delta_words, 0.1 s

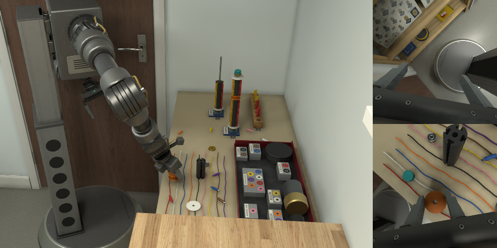R -34 1003 1243, 32 88 34, 72 0 -69, 42. L -393 1006 1721, 40 89 -22, -83 25 -49, 110. Base. Camera 1814, 1 53 85, 100 -1 0

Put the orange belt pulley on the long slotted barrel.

R up 11 close 8 L right 0 B500500500
